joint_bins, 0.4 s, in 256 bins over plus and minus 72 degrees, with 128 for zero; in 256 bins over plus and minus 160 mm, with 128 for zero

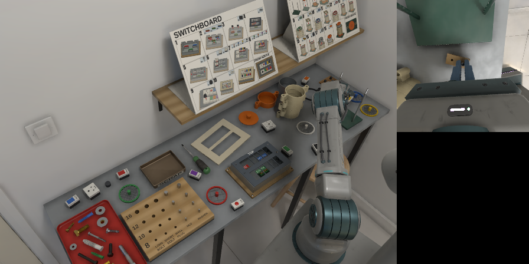R joints 51 71 -28 59 27 46 22, 343 -647 34, -3 -20 -98, -99 17 -1, 8. Torso joints 552. Base. Camera 13 599 1182, 47 -49 -74, -72 -70 0

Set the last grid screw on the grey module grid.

123 114 129 143 125 126 120 0 128 128 128 128
